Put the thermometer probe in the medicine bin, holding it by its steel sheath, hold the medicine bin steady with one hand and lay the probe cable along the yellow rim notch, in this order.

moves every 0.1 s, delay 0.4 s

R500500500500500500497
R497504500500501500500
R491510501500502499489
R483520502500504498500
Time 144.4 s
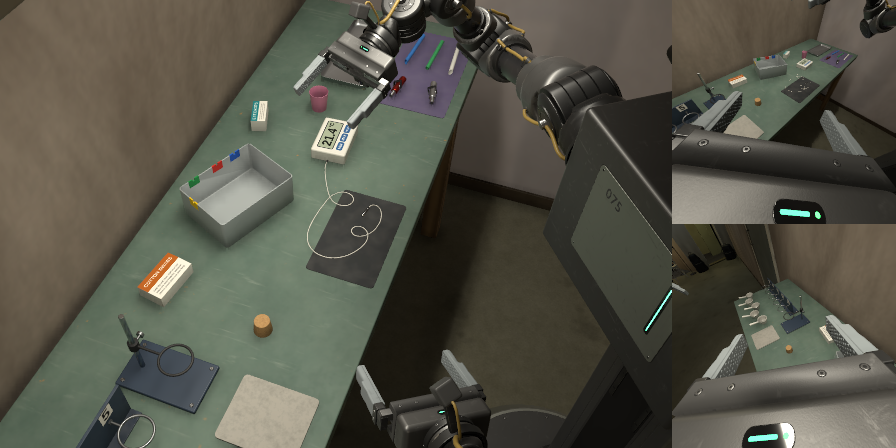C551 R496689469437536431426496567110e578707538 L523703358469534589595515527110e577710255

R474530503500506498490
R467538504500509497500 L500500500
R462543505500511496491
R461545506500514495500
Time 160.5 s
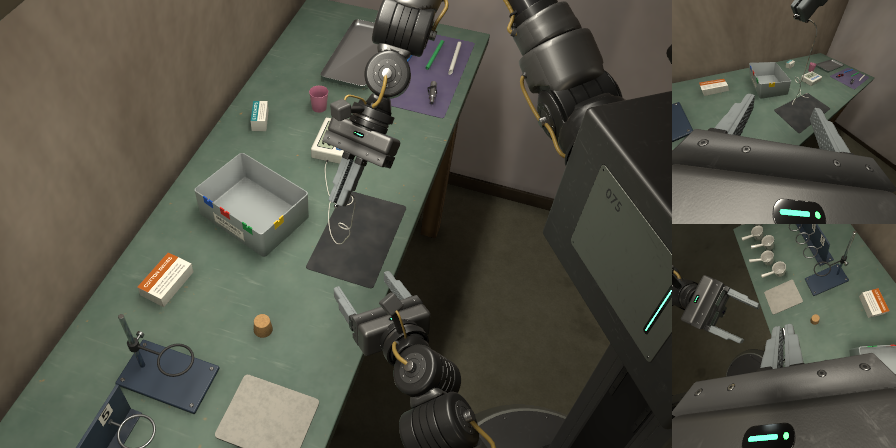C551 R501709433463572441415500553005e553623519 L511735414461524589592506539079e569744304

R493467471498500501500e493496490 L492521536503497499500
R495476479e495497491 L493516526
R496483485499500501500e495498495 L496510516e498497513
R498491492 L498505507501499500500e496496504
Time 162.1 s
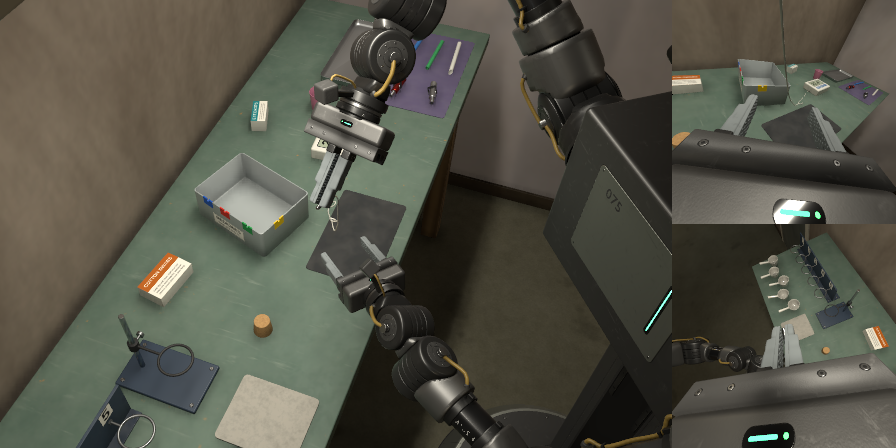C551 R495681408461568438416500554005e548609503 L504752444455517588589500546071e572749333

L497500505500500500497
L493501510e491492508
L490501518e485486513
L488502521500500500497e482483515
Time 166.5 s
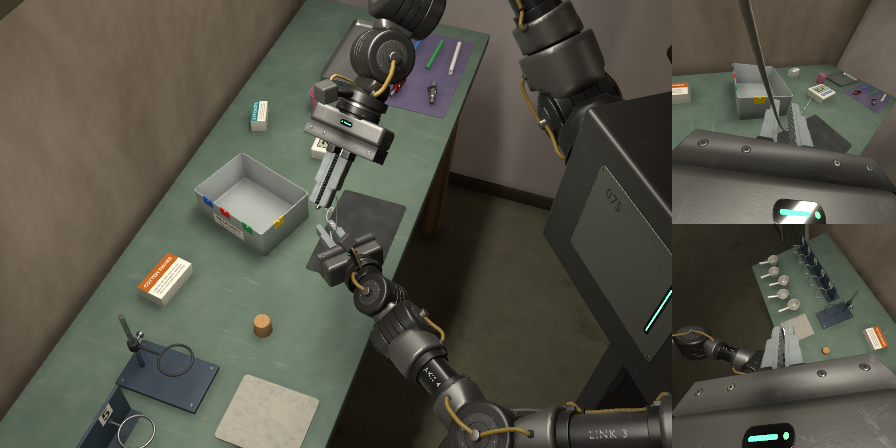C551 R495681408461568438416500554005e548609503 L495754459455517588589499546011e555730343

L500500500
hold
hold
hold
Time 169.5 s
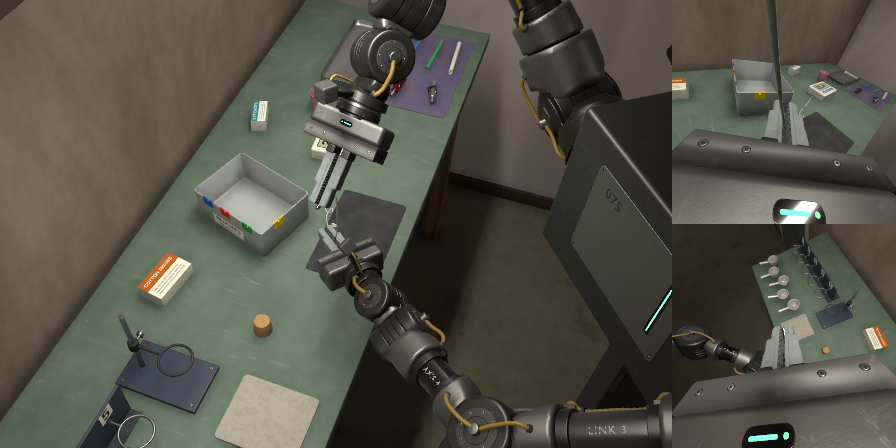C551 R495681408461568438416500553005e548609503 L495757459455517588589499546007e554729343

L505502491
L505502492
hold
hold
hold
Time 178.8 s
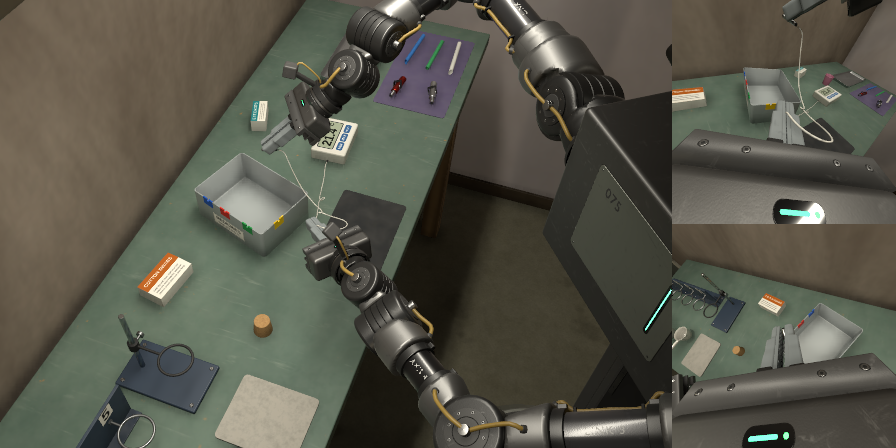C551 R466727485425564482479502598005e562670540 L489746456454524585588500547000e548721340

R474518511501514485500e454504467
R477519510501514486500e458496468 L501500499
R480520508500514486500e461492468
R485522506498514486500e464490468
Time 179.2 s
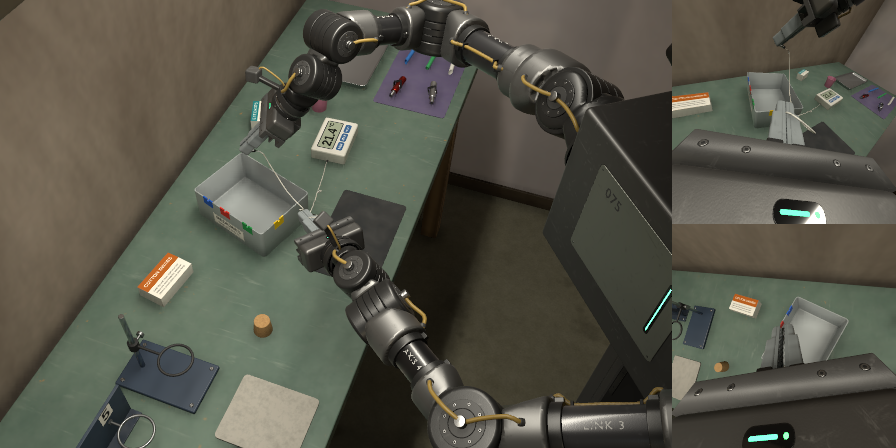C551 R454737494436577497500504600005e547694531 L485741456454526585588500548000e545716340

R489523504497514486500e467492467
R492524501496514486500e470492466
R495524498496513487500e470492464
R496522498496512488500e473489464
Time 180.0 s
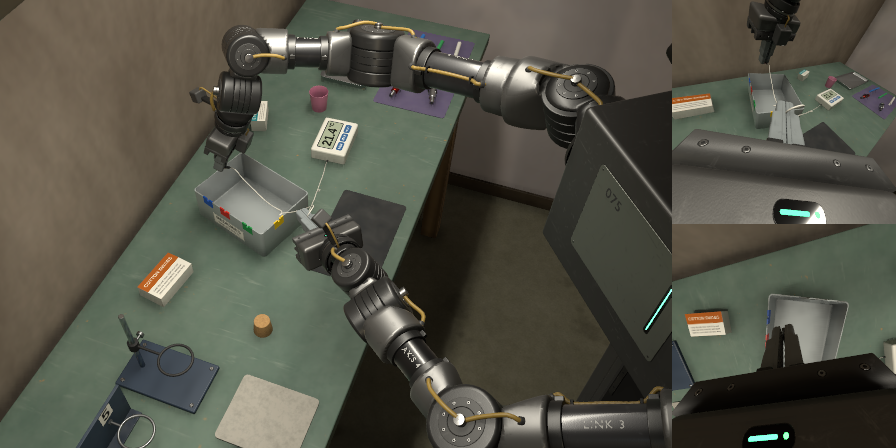C551 R441757499475596509539501592005e515689501 L485741456453527584588500548000e545715340

hold
hold
hold
hold
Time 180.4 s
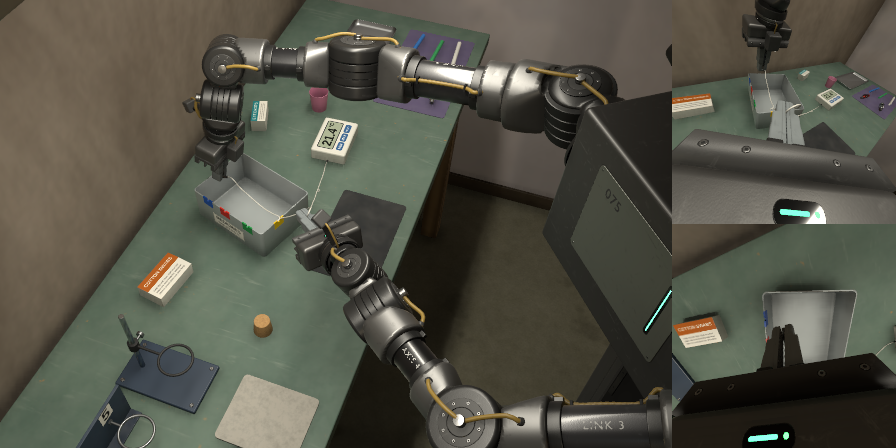C551 R440761499484598508547500588005e510687493 L485741455453527584588500548000e545715340

hold
hold
hold
hold
hold
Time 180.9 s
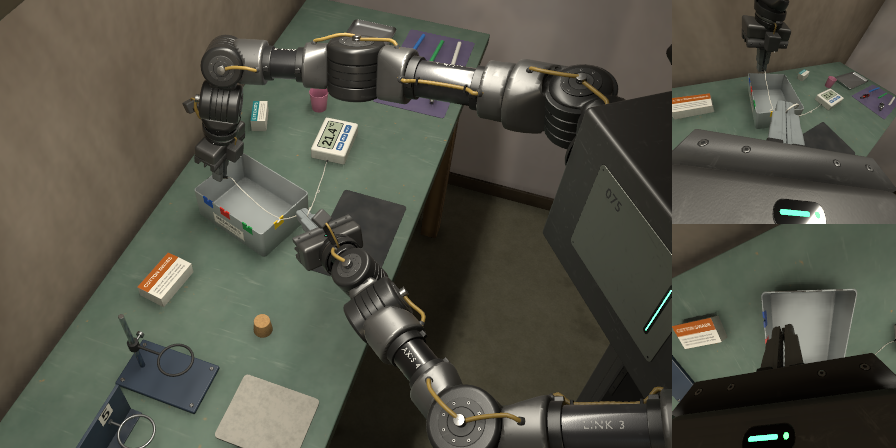C551 R440761499485598508547500588005e510687493 L485741456454527584588500548000e545715340

hold
hold
hold
hold
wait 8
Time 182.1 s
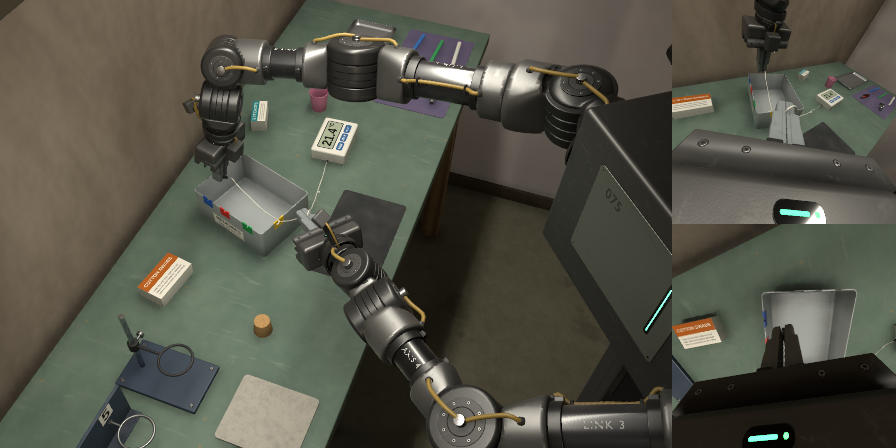C551 R440761499485598508547500588005e510687493 L485741456454527584588500548000e545715340

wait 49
R502506498 L500502499
R504513497 L500505499
R506523496 L500507500
R506529495 L500507500500499500500
R506535496 L500506500
R503536498 L500506499
R501535499 L500506500
R500532499 L500506499
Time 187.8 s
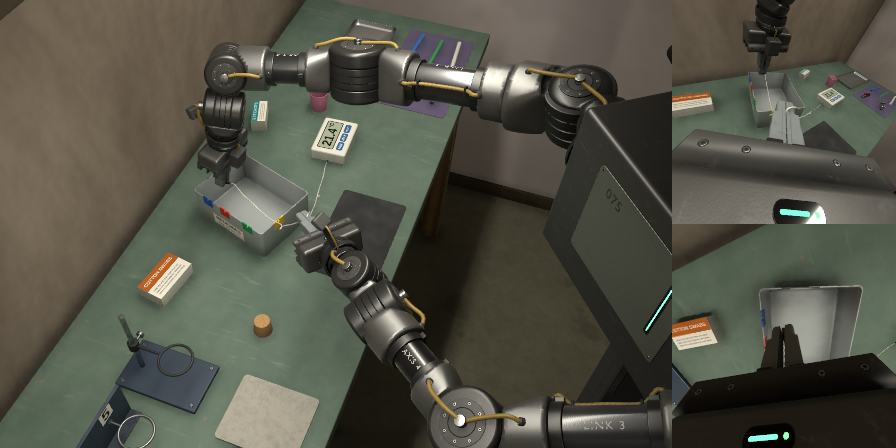C551 R442768498485598509547500588005e512692494 L485743455453527584588500548000e546716341

R500525500 L500504499
R500518501
R500512500
R500509499500500500511
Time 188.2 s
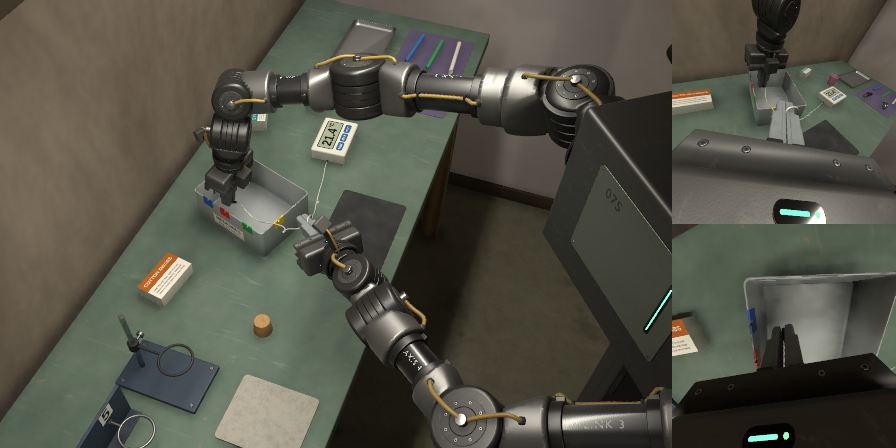C551 R443780497485598508547500588005e512698492 L485745455453527584587500549000e546717341

R501505500
hold
hold
hold
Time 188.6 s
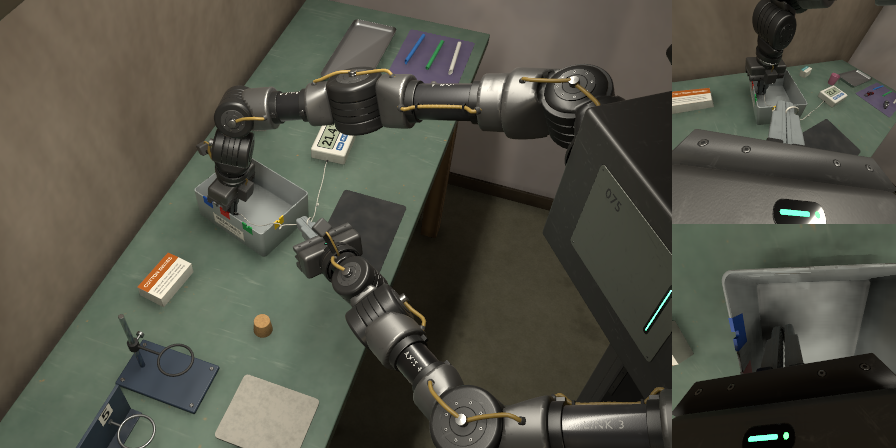C551 R443789497485598508547500588005e511702487 L485746455453527584587500549000e547718342

hold
R500492499
R500483499
R500470500
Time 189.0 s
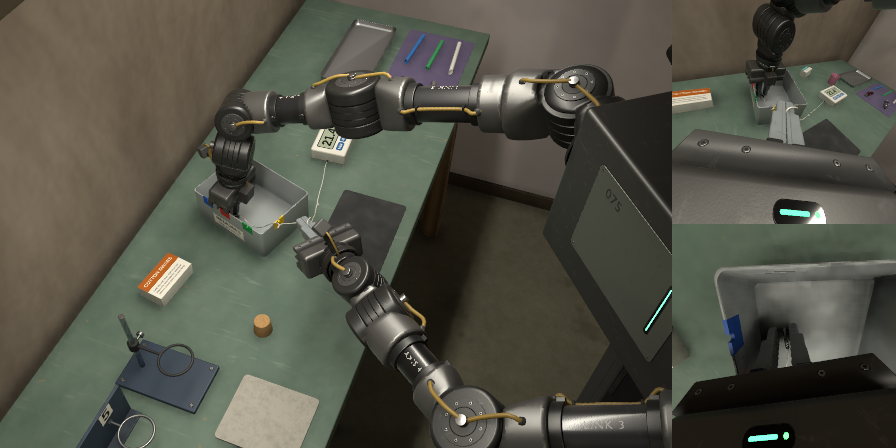C551 R443790497485598508547500588016e511702487 L485746455453527584587500549000e547718342

R500461501
R500456500
R502459500500501500500
R504467503501501502500
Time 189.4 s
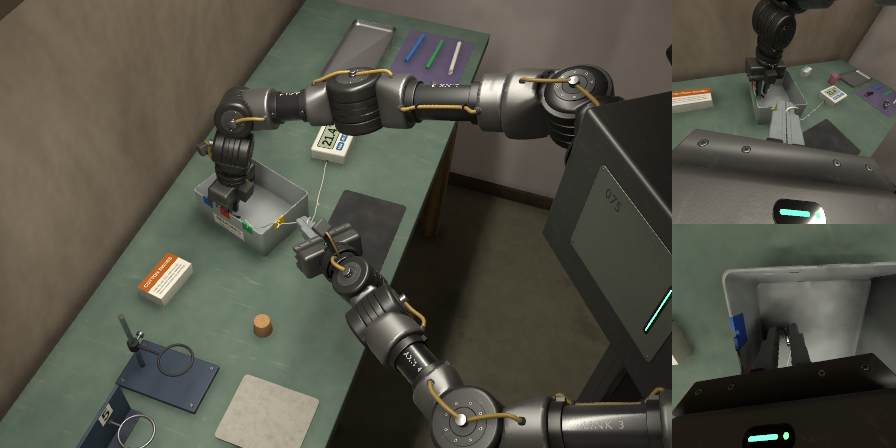C551 R443787497485598508547500588016e511701489 L485746455453527584587500549000e547718342

R506476507503502504504 L500500500
R510487513505503506500e520496531
R514493517506504509507e524496536
R519498520507505511500
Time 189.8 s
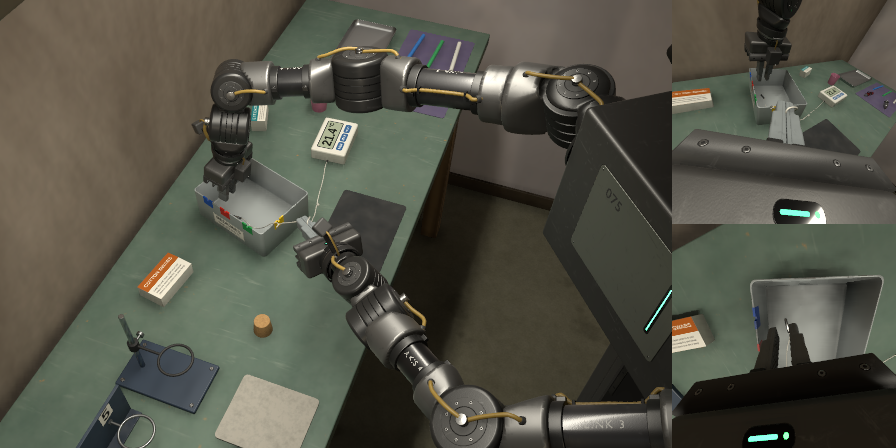C551 R443770497484598509548500588016e514693498 L485746455453527584587500549000e547718342

R522501523508506513504
R523502525509507514500
R522502525509507515503
R520502522508506513500
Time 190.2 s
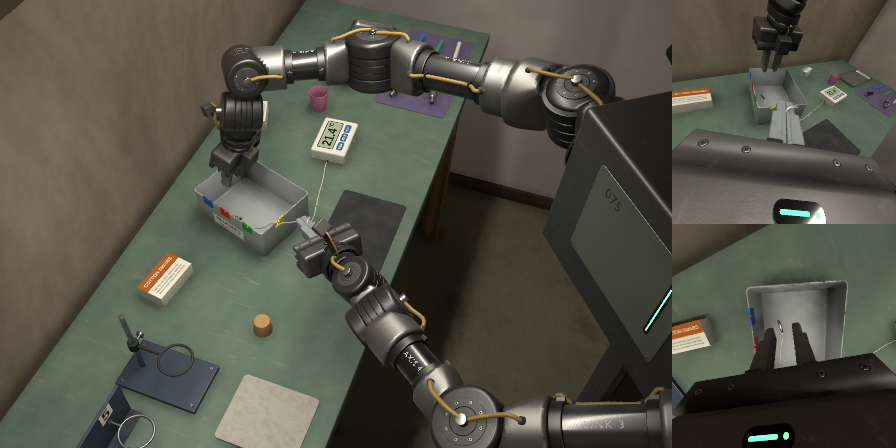C551 R446765502476596515551499586024e520692507 L485746455453527584587500549000e547718342

R518501519507505511500
R513500514506503508500
R508500508504502505500
R504500503502501503500
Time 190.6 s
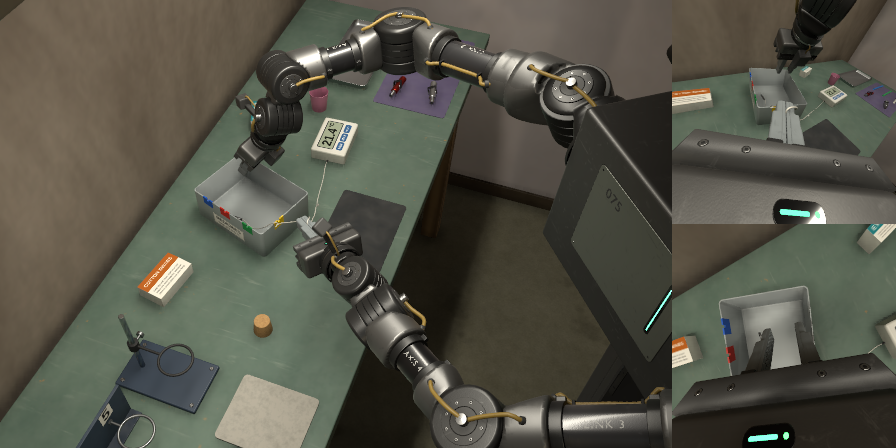C551 R455765511461587529559499581031e533693522 L485746455453527584587500549000e547718342

hold
R501500501500500500500
R500500501
R500500500
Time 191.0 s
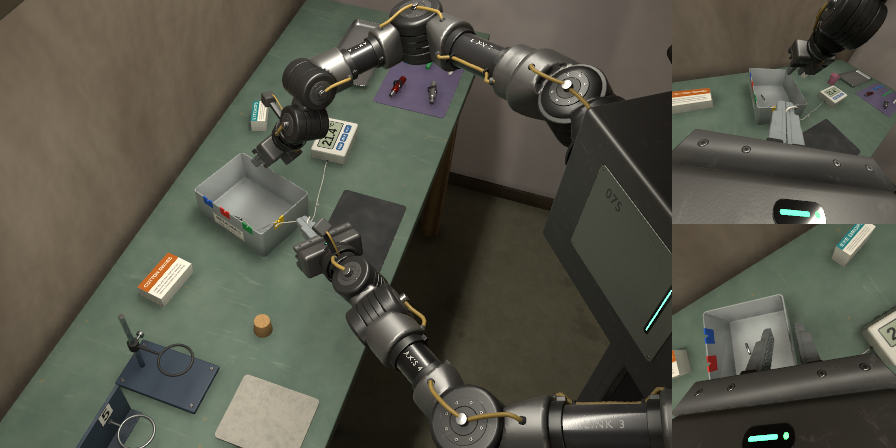C551 R461765518453579539563500578031e541692528 L485746455453527584587500549000e547718342

hold
hold
hold
hold
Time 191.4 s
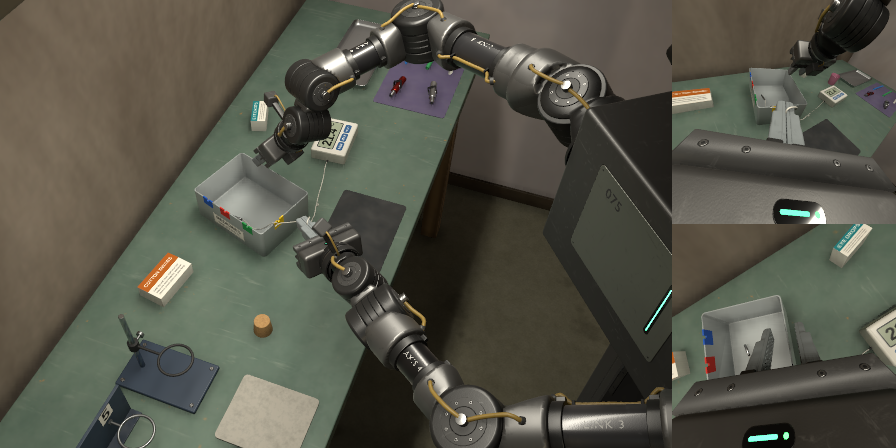C551 R461765518452579539563500577031e541692528 L485746455453527584587500549000e547718342

hold
hold
hold
hold
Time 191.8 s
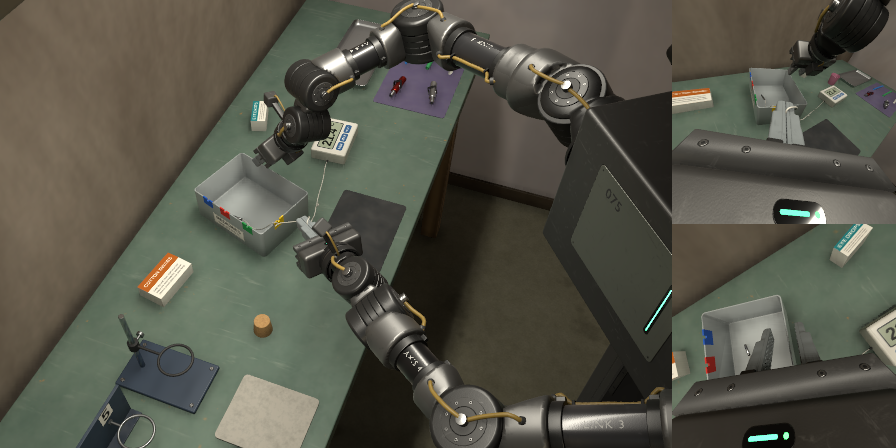C551 R461766518452579539563500578031e541692528 L485746455453527584587500549000e547718342

hold
hold
hold
hold
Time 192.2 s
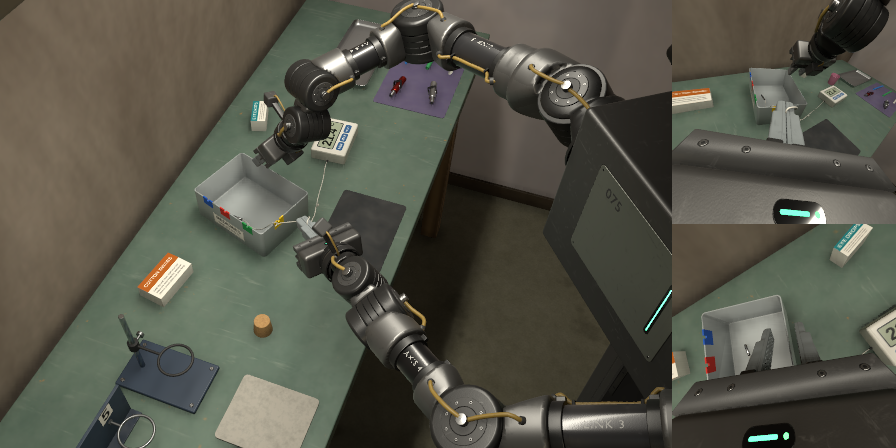C551 R461766518452579539563500578031e541692528 L485746455453527584587500549000e547718342

hold
hold
hold
hold
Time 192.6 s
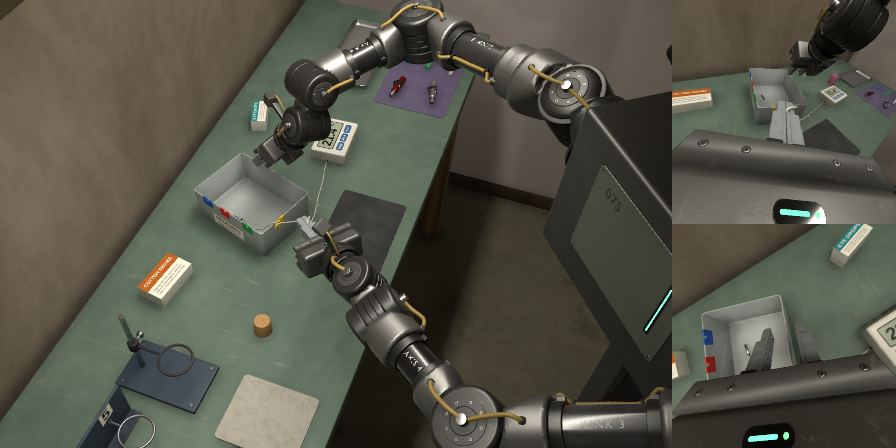C551 R461766518452579539563500578031e541692528 L485746455453527584587500549000e547718342

hold
hold
hold
hold
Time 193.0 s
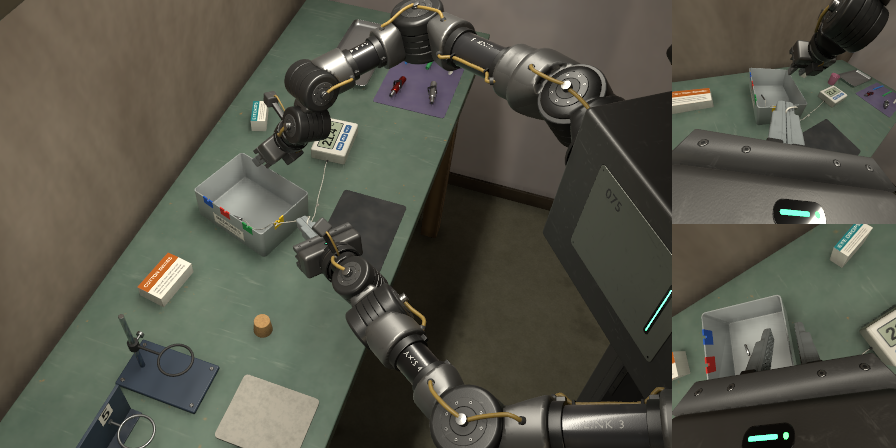C551 R461766518452579539563500578031e541692528 L485746455453527584587500549000e547718342

hold
hold
hold
hold
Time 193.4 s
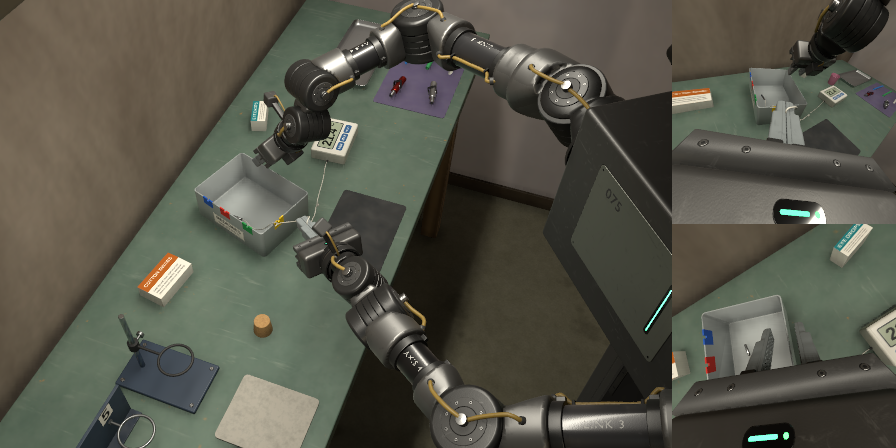C551 R461766518452579539563500578031e541692528 L485746455453527584587500549000e547718342

hold
hold
hold
hold
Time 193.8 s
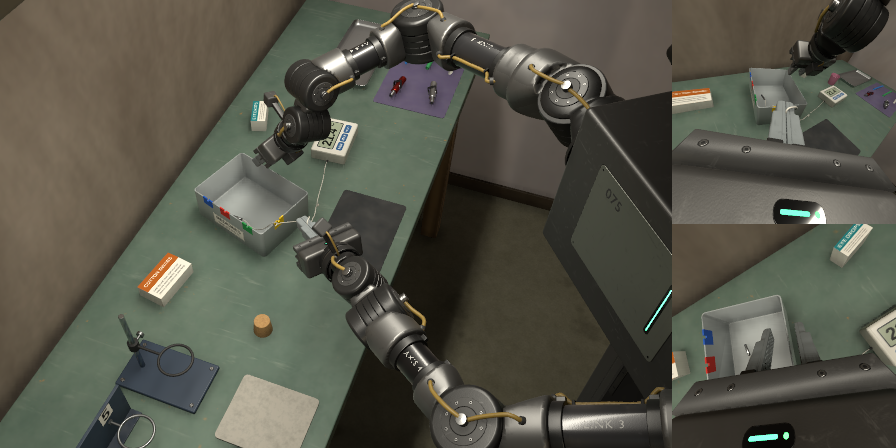C551 R461766518452579539563500578031e541692528 L485746455453527584587500549000e547718342

hold
hold
hold
hold
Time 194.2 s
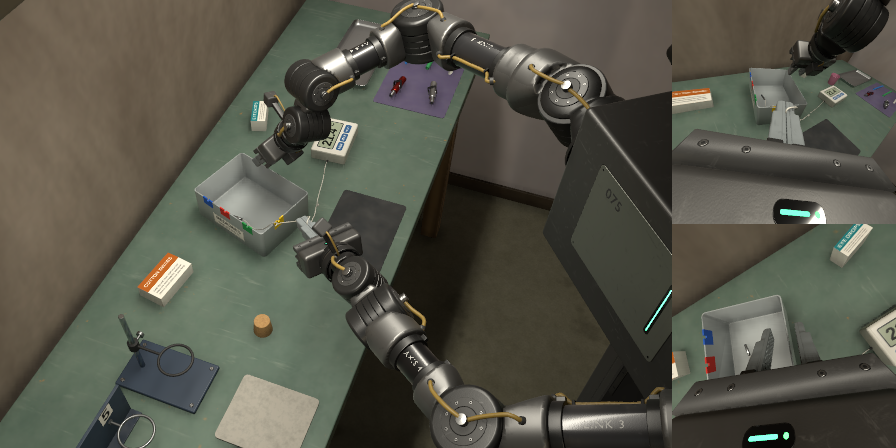C551 R461766518452579539563500578031e541692528 L485746455453527584587500549000e547718342

hold
hold
hold
hold
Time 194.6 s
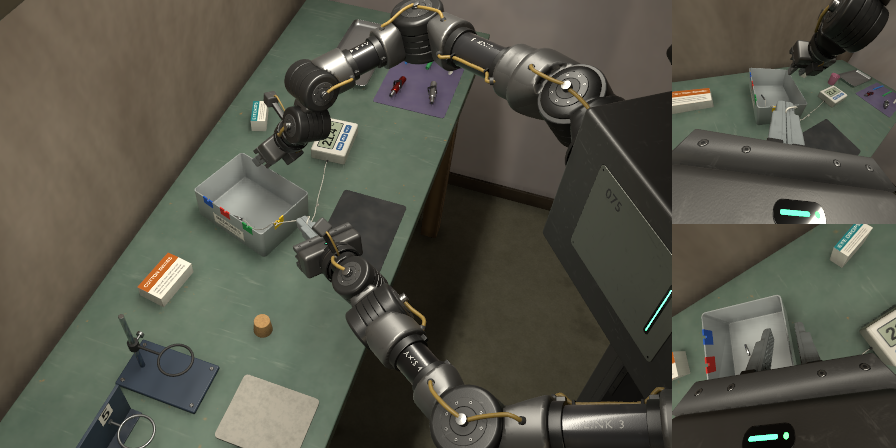C551 R461766518452579539563500578031e541692528 L485746455453527584587500549000e547718342

hold
R499506501
R498513503500500500495
R496522504
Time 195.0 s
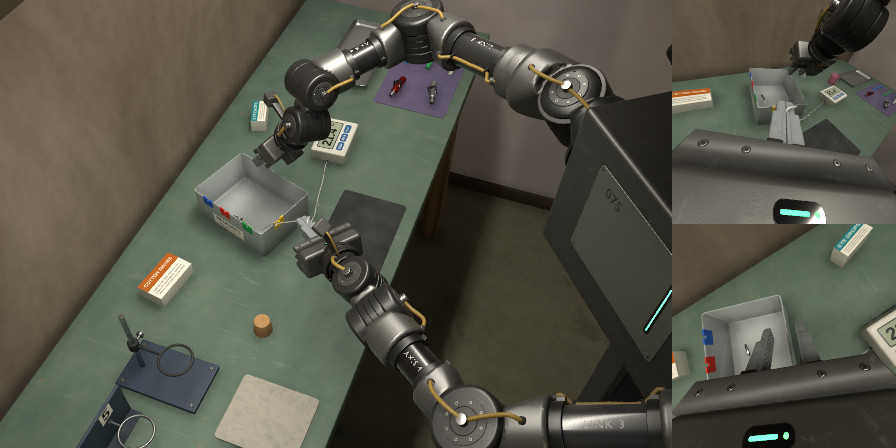C551 R461766518452579539563500578031e541692528 L485746455453527584587500549000e547718342

R495525504
R496523503500500500496
R497516502
R499508502
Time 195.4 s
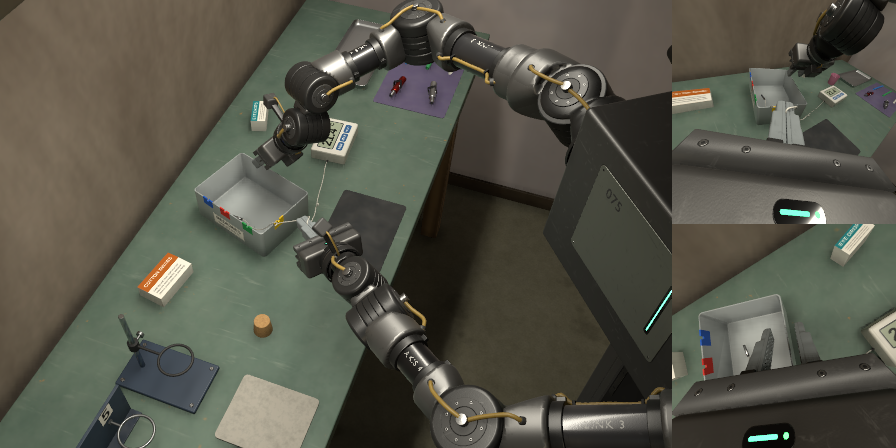C551 R460769519452579539563500577026e541694527 L485746455453527584587500549000e547718342

R500503500
hold
R500499499500500500495
R500499500
